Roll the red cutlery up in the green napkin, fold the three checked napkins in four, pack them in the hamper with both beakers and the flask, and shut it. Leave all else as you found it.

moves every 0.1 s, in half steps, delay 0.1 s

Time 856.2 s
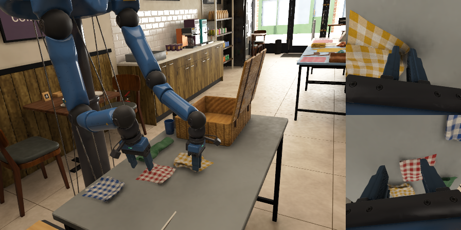C520 R461629470513597523409502541061e396587510 L513659510495600501459499409018e472569568

hold
L500498500500500500491
L500498500500500500491
L500500500500500500495
hold
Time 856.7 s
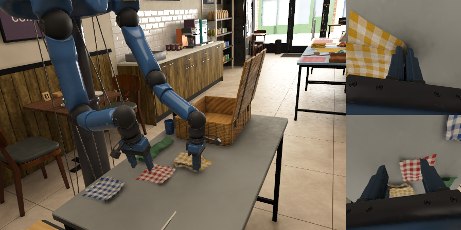C520 R461629470513597523409502541061e396587510 L513659510495600501459499409008e472569568

hold
hold
hold
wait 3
L498492502500496498500
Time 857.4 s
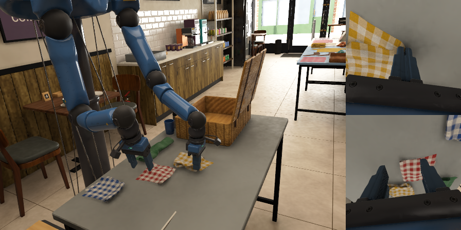C520 R461629470513597523409502541061e396587510 L513659510495600501459499409002e473569568

L497484503499490496500
L497480505499488496500
L495478505499486496500
L494478507499482496500
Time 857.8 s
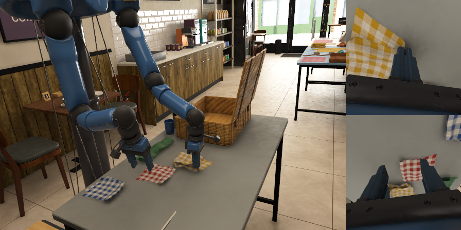C520 R461629470513597523409502541061e396587510 L513656510497600501465500406002e470572571

L496476509498478498500
L496476509498474500500
L496478511500470500500
L496478511500468500500
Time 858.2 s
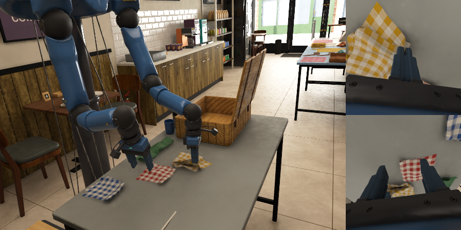C520 R461629470513597523409502541061e396587510 L512651512499600499481499402002e466576576

L493478513500470500500
L494478511500472500500
L496482509502476500500
L497490505502486500500
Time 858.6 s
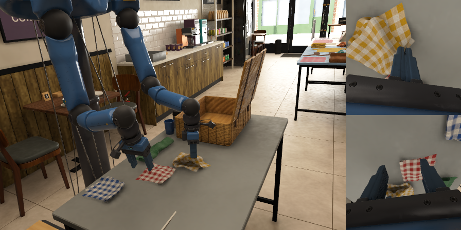C520 R461629470513597523409502541061e396587510 L511646515500600499504499400002e464578579

hold
hold
hold
R503500503498496500500 L497496505500490500500
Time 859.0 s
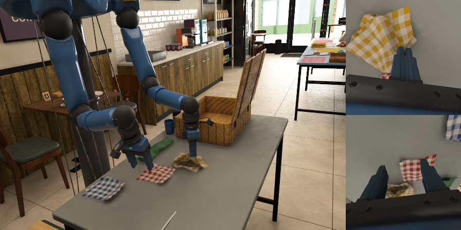C520 R461629470513597523409502541061e396587510 L510645515500600500510500401002e464578580

R507502504498494500497 L492490510500478500500
R509502504496490499500 L487488514500470502500
R513502507495486497500 L485488515500468502500
R517504508495482497500 L486488517500466500500
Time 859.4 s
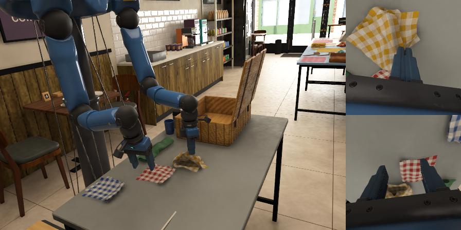C520 R463629470512597521407504535061e397587510 L508643517499600499527499404002e462579582

R519506508495480497494 L486488517500466500500
R521506508495478497500 L485486515500466500500
R521506508493478496500 L485486515500466500500
R521506508493480496500 L485488515502466500500
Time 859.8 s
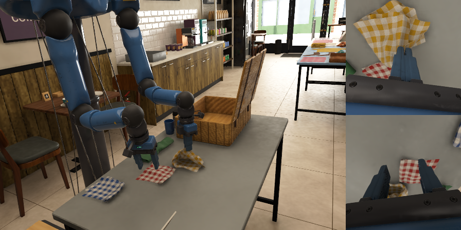C520 R467631472511598519402507520054e398587510 L505640521500600499551499414002e459582586

R520506510493480496496 L485490515502466502500
R520506510493478496500 L485490515500468502500
R520508510494478499500 L486490516500468500500
R523508509494480499500 L484492517500466500500
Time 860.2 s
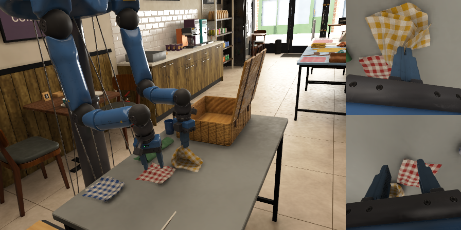C520 R472632474510598515401510503050e400587510 L502637524499600499572500430002e456583590

R523506509495480497497 L485492515500466500500
R520506510495478497500 L485494515500466500500
R520506510494478499500 L485494515500466500500
R520506510494478499500 L482494517500466502500
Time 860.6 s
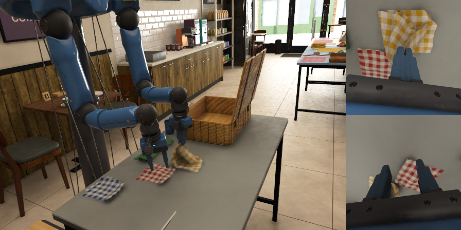C520 R477634476510599512402511486047e402586510 L498636528500600499587499452002e453585593

R520506510494478499500 L482496517502468502500
R522506511494478499500 L483498515502468500500
R522508511494478499497 L483498513500466500500
R520508512496478499500 L483500513500466500500
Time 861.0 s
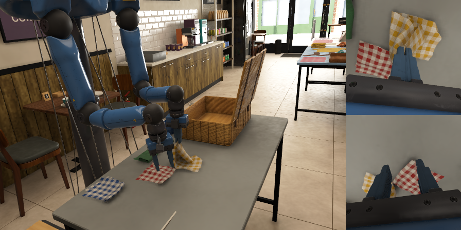C520 R482636479508599509406511467047e406585509 L494635532500600499598500479002e450586598

R520508512496478501500 L481500514500466500500
R520506510496478501500 L481502514498466500500
R520506512496478501500 L481502512498466500500
R520508512496478501500 L479504514498466500500
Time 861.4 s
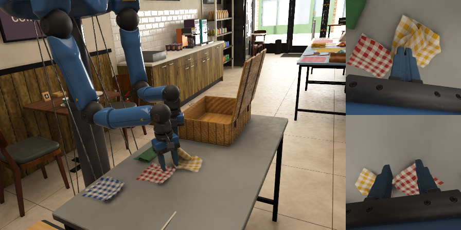C520 R486638481506600507412509453044e409585509 L490636534500600498600500502002e447587601

R522508513496478501500 L479504512496468499500
R522506513496478501497 L479508512496468499500
R520506512496478501500 L479508512496466499500
R520508512496478501500 L479508512496466499500
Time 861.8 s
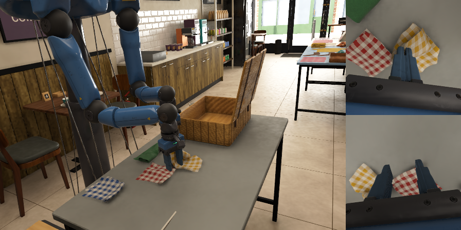C520 R491639484504600505421506438044e413584509 L486637537502600496596499527002e444587606

R520508512496478501500 L478508510496466499500
R520508512497480503500 L478510510497468497500
R520506512497480503500 L477510512497468497500
R518506512496480501500 L479510512496466499500
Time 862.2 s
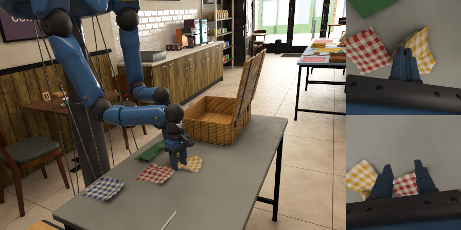C520 R495641487501600502433503426041e418582509 L481639539505600494586499551002e440588612

R518506510496480501500 L479510510496466499500
R514504509498486502500 L482508508497472497500
R509502506500490500500 L484506507497478497500
L491504504498488500500
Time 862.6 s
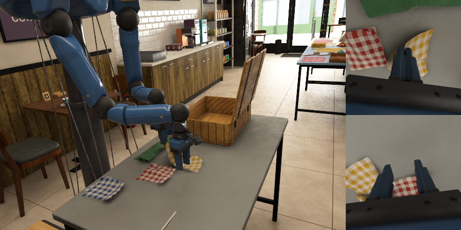C520 R499643489500600500443500418041e421581509 L477641541508599493572500569002e438588617

hold
R500500500
hold
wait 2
R506504511500498500497
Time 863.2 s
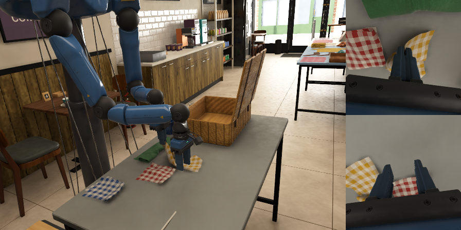C520 R499643489500600500444500417041e422580509 L476641542508599492570500572002e437588618

R513508523500494500500
R521512537500492500500
R527514547502490498500
R532516552502488498500
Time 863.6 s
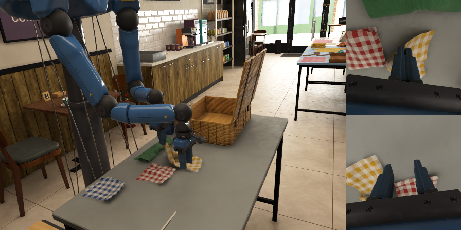C520 R504645497500600501449501414038e425579511 L476641542508599492570500572002e437588618

R532518554502488498500
R528522551500488498500
R525526544500490498500
R518532532
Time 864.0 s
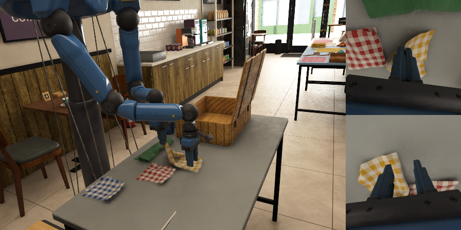C520 R509650507501600501456502410038e430577514 L476641542508599492570500572002e437588618

R512536521502498500497
R506534509
R503530505500500498500
R502524502
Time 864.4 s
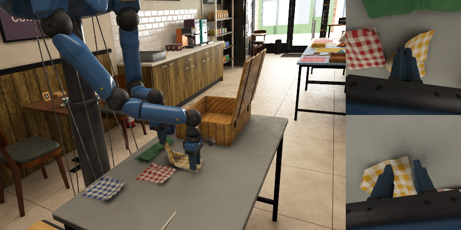C520 R512657511501600502457502410038e435574515 L476641542508599492570500572002e437588618

R500516502
R500514502
R500512500
R500506500
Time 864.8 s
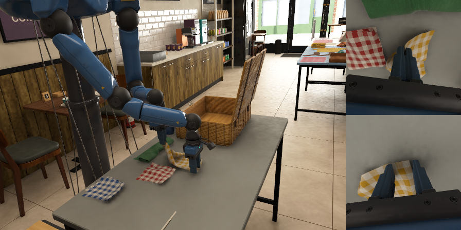C520 R512661511501600502457503410035e437573515 L476641542508599492570500572002e437588618

hold
hold
R500504500500500500492
hold
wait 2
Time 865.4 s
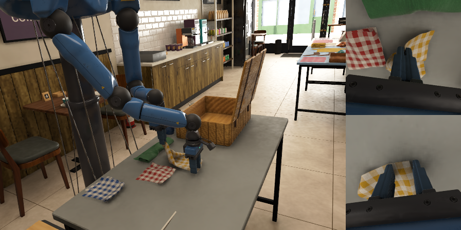C520 R512661511502600503457503410030e437573515 L476641542508599492570500572002e437588618

hold
hold
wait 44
R498504498500500502490
R498504498500500502490
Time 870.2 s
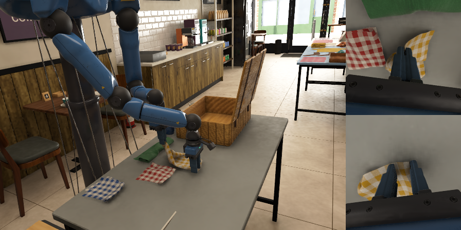C520 R512661511502600503457503410027e437573515 L476641542508599492570500572002e437588618

R498504500498500500490
hold
R496504499500500502500
R497504497500500502497
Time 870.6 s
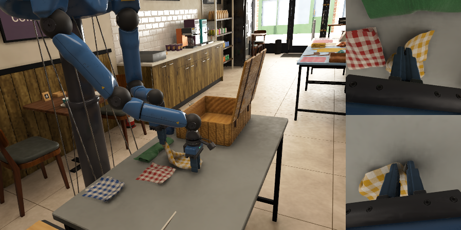C520 R512661511502600502457503410018e438572515 L476641542508599492570500572002e437588618

hold
hold
R498504500
hold
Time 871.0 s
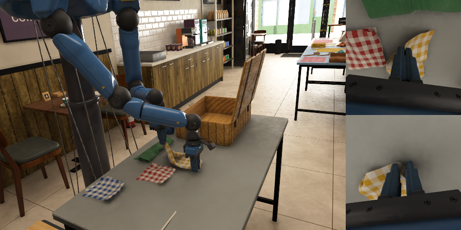C520 R512661511502600502457503410015e438572515 L476641542508599492570500572002e437588618

R498504500500500500493
R498504500500500500493
R498504500500500502495
R498504500500500502495
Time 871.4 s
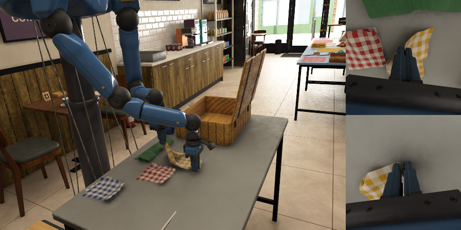C520 R512661511502600502457503410008e437573515 L476641542508599492570500572002e437588618

hold
hold
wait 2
R498496500498502500500 L500496502500494500500
R500488500498504502500 L499494504500490500500
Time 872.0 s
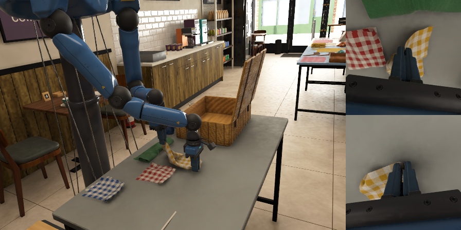C520 R512661511501600502457503410008e438572515 L476641542508599492569500572002e437588618

R504480501498506502500 L497492505500490500500
R504476501498506500500 L497490505500490502500
R503476503500506500500 L497490505500490502500
R503476503500506502500 L497490505500492500500
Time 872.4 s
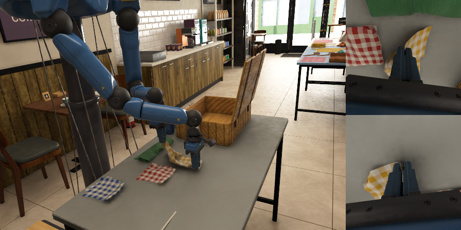C520 R513657511501600501453501411008e437573516 L476639543508599493563501577002e437588619

R508472502499508504500 L499488506500494500500
R510468500499508504500 L499488506500496500500
R512466501502508502500 L499488506
R514464503503508503500 L501486506
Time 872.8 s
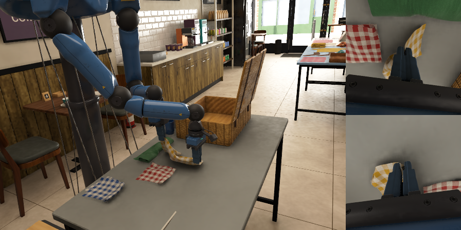C520 R515651512499600500449500414008e438572516 L475637544508599493560501580002e436587620

R514464501503508505500 L500486508
R512464501501508504500 L498486508
R514464501502508502500 L499486506
R514466503502508502500 L501486504
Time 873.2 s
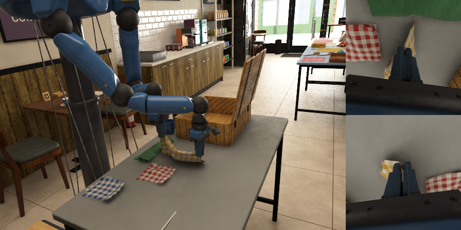C520 R518643512496600502443500418008e441570515 L475634546508599493560501580002e436587621

R512466501502506502500 L501484504
R510466500502504502500 L501484504
R508468502 L499486504
R508470502 L499486504
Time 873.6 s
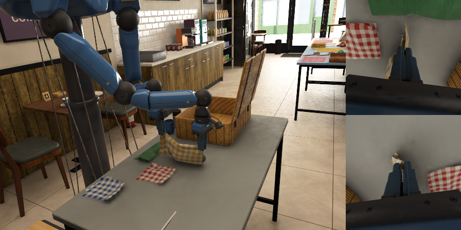C520 R520635512495600504440500420008e444568515 L475630547508599493560501580002e436587621

R508468502500502500500 L501486504
R506470501 L501486504
R506474501 L499486504
R504478499 L499490504
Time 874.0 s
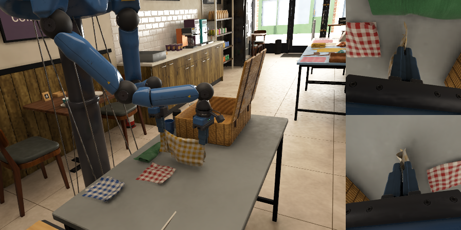C520 R522628512495600504439500421008e445567515 L475627548508599493560501580002e435587621

R502488500 L502496502
R500496500 L500498500
hold
hold
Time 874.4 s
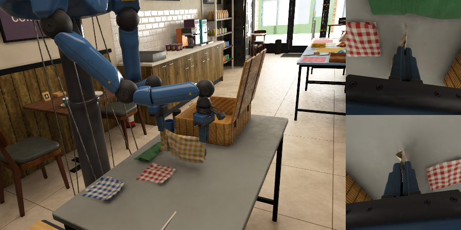C520 R522626512495600504439500421008e446566515 L475626548508599493560501580002e435587621

hold
hold
hold
hold
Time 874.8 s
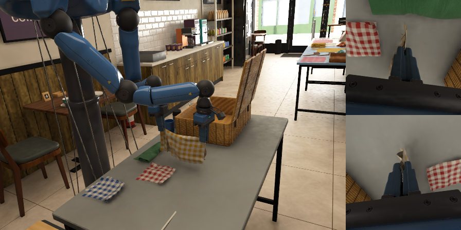C520 R522626512495600504439500421008e446566515 L475626548508599493560501580002e435587621

hold
hold
R497500495 L498500498 B500502500
R495500493 L495500493 B500504500
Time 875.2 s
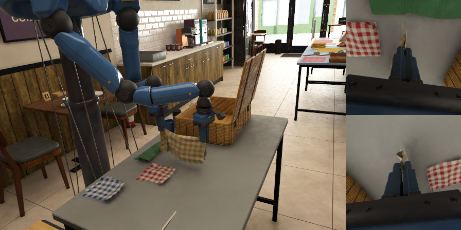C520 R522626512495600504439500420008e446566515 L475626548508599493560501580002e435587621

R496500491 L494500491 B500506500
R494498491 L494500489 B500507500
R491498486 L493500486 B500508500
R489500483 L489498483 B500510500
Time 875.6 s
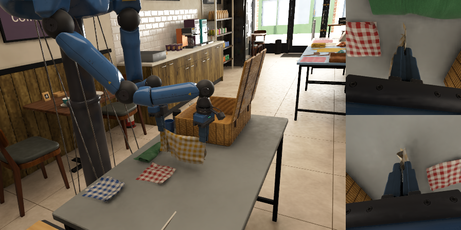C520 R522626512495600504439500421008e446567516 L475627548508599493560501580002e437587622

R488500479 L488498481 B500511500
R488500477 L488500479 B500512500
R487500477 L487500477 B500513500
R485500476 L485500474 B500515500
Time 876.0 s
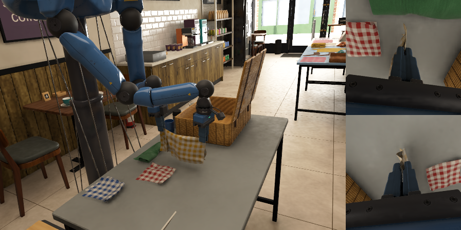C520 R522626512495600504439500420008e446569519 L475626548508599493560500580002e442588624

R485500474 L485498474 B500516500
R485498474 L485498474 B500516500
R485500472 L485500472 B500515500
R485500472 L484500470 B500515500
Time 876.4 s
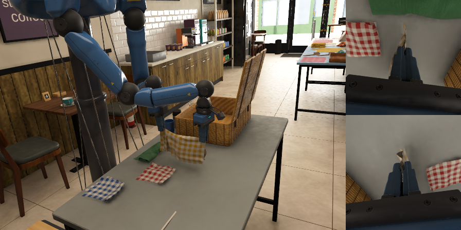C520 R522626512495600504439500420008e447571523 L475626548508599493560501580002e447588626

R483500472 L483500472 B501516500
R484498470 L483498472 B501516500
R485500474 L485500474 B500515500
R487500477 L487500475 B500514500
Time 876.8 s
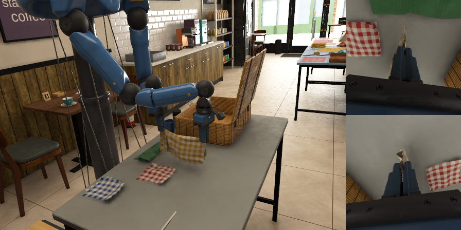C520 R522626512495600504439500421008e447572526 L475626547508599493560500580002e451588626

R485498476 L487498477 B500514500
R487498477 L486498479 B500513500
R488500479 L488500479 B500511500
R489500483 L490500481 B500510500
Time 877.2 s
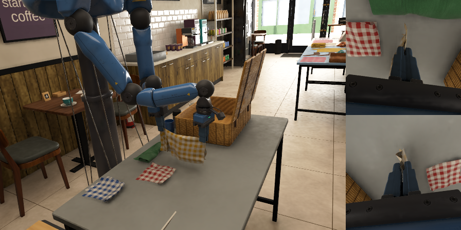C520 R522626512495600504439500420008e448573530 L475626548508599493560501580002e455587628

R491500484 L491500484 B500509500
R493500486 L492498488 B500507500
R494500491 L494498491 B500505500
R495500493 L495500493 B500504500
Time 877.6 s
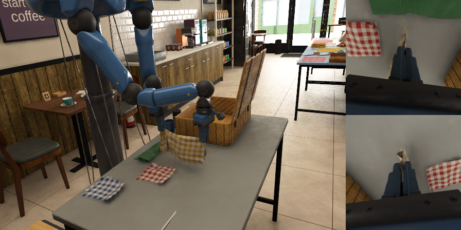C520 R522626512495600504439500420008e449574532 L475626548508599493560501580002e457587628

hold
hold
hold
hold
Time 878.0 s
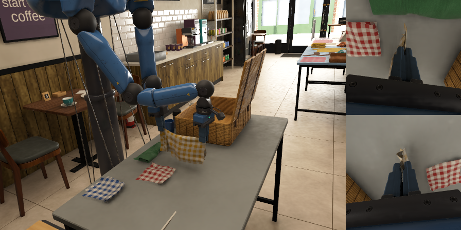C520 R522627512495600504439500420008e449574533 L475626548508599493560501580002e457587628

R500498500 L500498500
Re502514500 Le501514496
Re502526498 Le502526492
Re502528498 Le502530492
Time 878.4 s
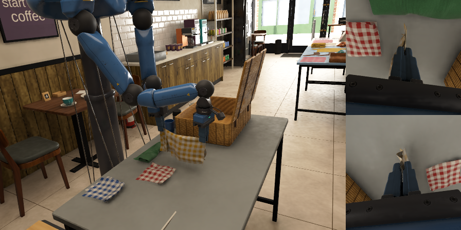C520 R522627512495600504439500420008e449577533 L475626548508599493560501580002e458590627

Re504524499 Le502526490
R500500500e502520498 L500500500e502520492
Re502510500 Le501510496
hold
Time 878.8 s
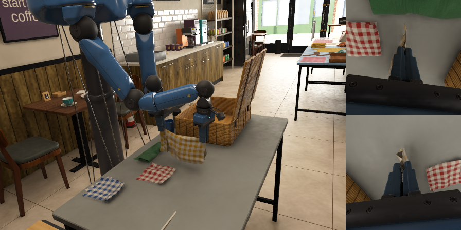C520 R522627512495600504439500421008e450581532 L475626548508599493560501580002e458594626

hold
hold
R498500498 L498500500500500502500
R494502489492502498500 L497500497492500507500
R490504479484504497500 L497500495485502513500
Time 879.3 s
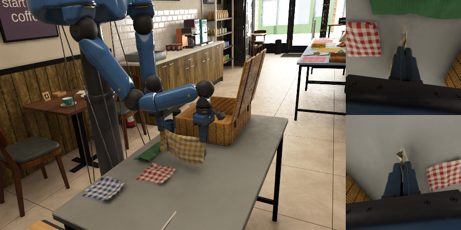C520 R522626512495600504439500420008e450581532 L475626548507599493560501580002e458594626

R487506475480504498500 L497500493481504521500
R487508473482504498500 L495498493479504522500
R487512475485504501500 L493498492477504524500
R488512477489504504500 L492500488477504524500
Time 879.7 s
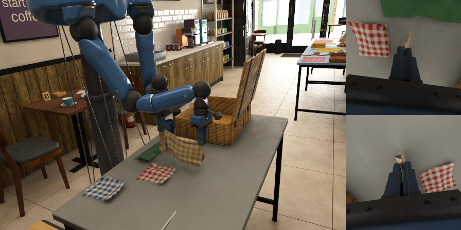C520 R520628506496600491437491423008e446583534 L474626546494598480561520577002e458595631

R488512481491502504500 L491506484479504520500
R488512481493502505500 L490512479482504517500
R491514486492502507500 L488514479485504511500
R494514491491502506500 L489514483488502508500
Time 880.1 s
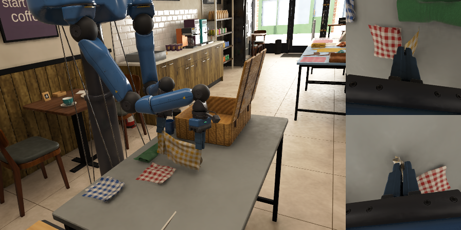C520 R517631502493598484436483425008e445584534 L473628543478591465558541570002e458595635

R502514502491502504500 L495518493492502507500
R507512514493500503500 L502518502495502505500
R510508519494500501500 L506514511495502503500
R510508519496500501500 L510512519
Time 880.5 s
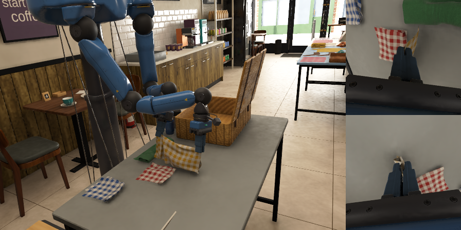C520 R517634502489597478436476427008e446583535 L471631541472587460557548566002e457595636

R510510519496500501500 L512512521500500500500
R510510519496500501500 L512510521
R510510521496498501500 L512512523
R510512521 L512514523
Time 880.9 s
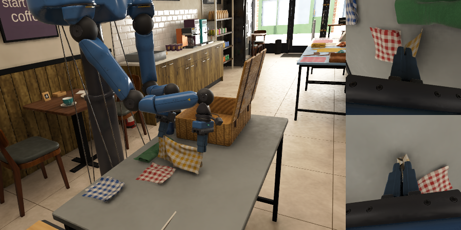C520 R520636506488596474436473428008e448583537 L474634545472587459557549565002e456595640

R510512519498500502500 L512512521
R509508514 L508510518
R504504509498500500500 L504506509
L502502502
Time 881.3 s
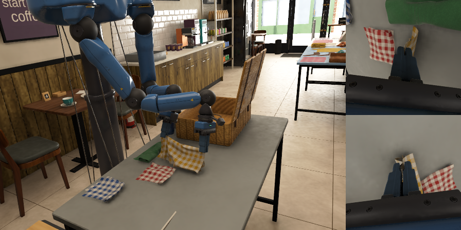C520 R522639510487595473437471428008e450582539 L476637550472587459557549566002e454595643

hold
hold
R505506505 L503506507
R509510514498498500500 L508512512502498498500
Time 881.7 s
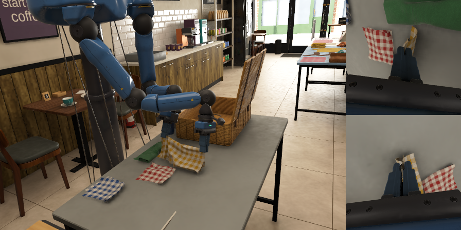C520 R522639510488595472437471428008e450582539 L477637550472587459557549566002e454595643

R512512519 L511516517
R514514519498498500500 L512516519502498498500
R514516519 L513518517503498497500
R513518517498498500500 L511518517503498497500
